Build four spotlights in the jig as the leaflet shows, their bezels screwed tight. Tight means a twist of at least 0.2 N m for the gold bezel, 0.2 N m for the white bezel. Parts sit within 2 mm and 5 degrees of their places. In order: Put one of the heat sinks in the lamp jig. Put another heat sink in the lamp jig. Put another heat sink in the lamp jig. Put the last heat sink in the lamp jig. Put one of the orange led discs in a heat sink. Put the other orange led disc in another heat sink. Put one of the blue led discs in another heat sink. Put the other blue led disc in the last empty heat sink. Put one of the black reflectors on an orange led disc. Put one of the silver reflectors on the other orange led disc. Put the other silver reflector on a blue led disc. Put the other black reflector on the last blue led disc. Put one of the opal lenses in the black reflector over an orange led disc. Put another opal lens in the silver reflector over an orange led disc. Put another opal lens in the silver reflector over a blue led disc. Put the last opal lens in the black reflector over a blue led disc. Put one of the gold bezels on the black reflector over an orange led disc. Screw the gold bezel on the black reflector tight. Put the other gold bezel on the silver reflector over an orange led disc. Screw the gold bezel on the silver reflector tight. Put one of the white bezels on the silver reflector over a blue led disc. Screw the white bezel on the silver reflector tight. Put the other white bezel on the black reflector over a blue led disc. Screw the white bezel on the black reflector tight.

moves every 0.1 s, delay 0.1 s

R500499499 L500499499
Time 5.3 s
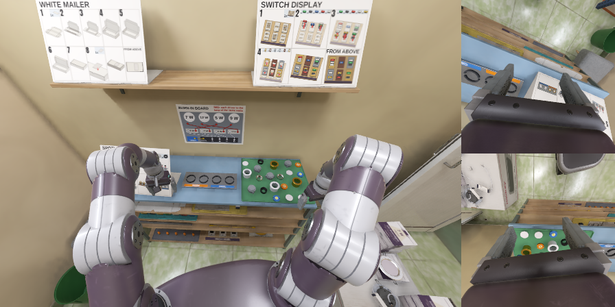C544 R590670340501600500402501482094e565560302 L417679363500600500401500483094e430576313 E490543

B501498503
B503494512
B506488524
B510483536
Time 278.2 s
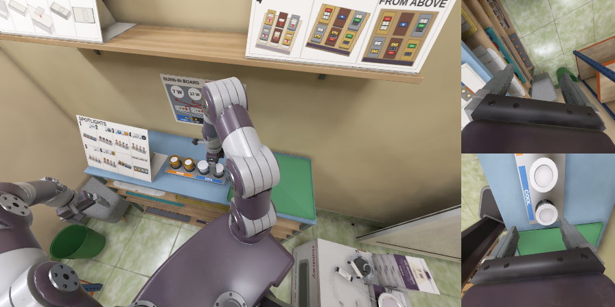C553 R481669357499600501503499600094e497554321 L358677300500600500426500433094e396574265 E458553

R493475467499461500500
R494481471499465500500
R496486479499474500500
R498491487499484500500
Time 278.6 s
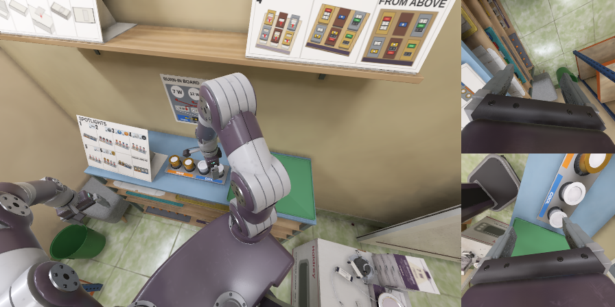C553 R479661345500600501456499590094e499547310 L358677301500600500426500433094e396574265 E458553

R499496493499492500500
hold
R500499499
hold
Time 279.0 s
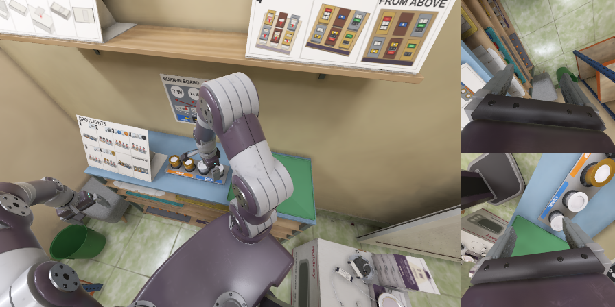C553 R478660344500600500449500586094e499546308 L358677301500600500426500433094e396574265 E458553

hold
hold
hold
hold
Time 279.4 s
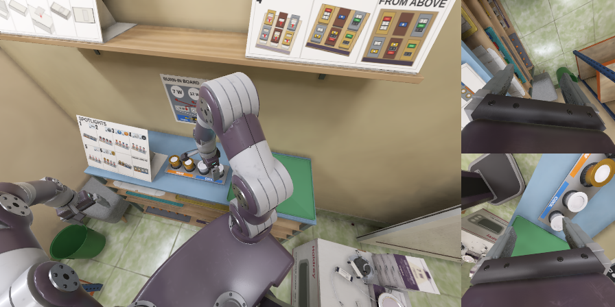C553 R478660344500600500449500586094e499546308 L358677301500600500426500433094e396574265 E458553

hold
hold
hold
hold
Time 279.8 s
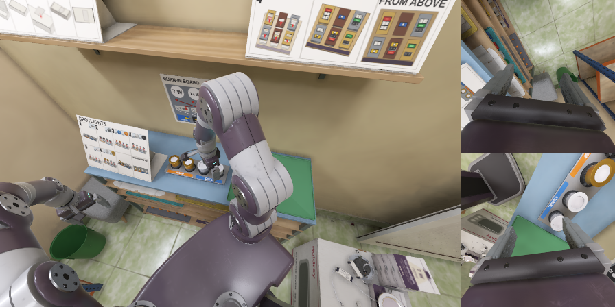C553 R478660344500600500449500586094e499546308 L358677301500600500426500433094e396574265 E458553

done
